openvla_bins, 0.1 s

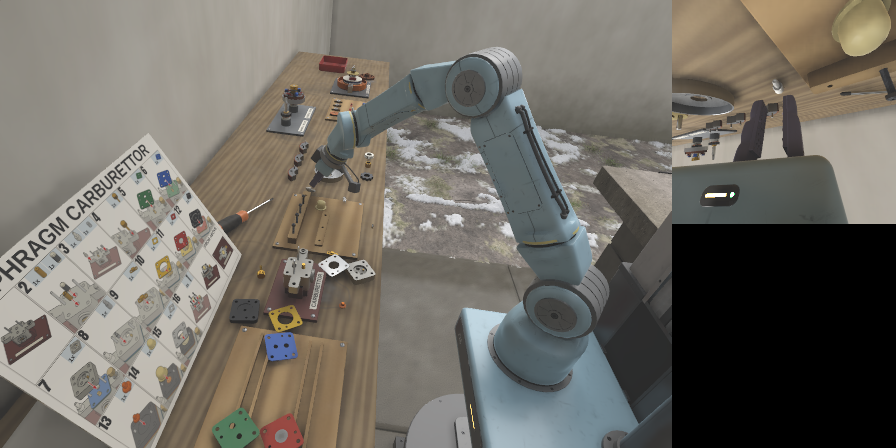R -56 -112 1035, -50 55 67, -42 52 -74, 20. Camera 579, 8 -79 -60

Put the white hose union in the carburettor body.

126 131 131 128 128 128 71
